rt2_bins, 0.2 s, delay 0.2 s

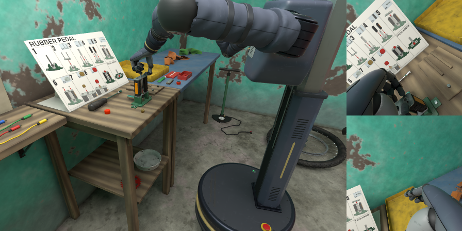R 511 -286 1089, 65 50 -57, 64 -76 7, 96, tips 15 -12 123, 21 106 124, 4 106 125, -13 107 122, -28 104 102. L 566 47 918, 0 0 -100, -96 29 0, 5, tips 17 -32 106, 18 -61 108, 7 -43 69, -10 -40 61, -22 -40 54. Base. Camera 271 870 1190, 16 -86 -48, -98 -20 3

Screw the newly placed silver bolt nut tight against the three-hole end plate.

0 128 128 128 128 128 128 0 128 128 128 128 128 128 128 128 128 128 128 128 128 128 128 127 129 128 129 127 200 242 128 128 128 128 128 128 129 128 129 128 128 129 128 128 129 128 128 128
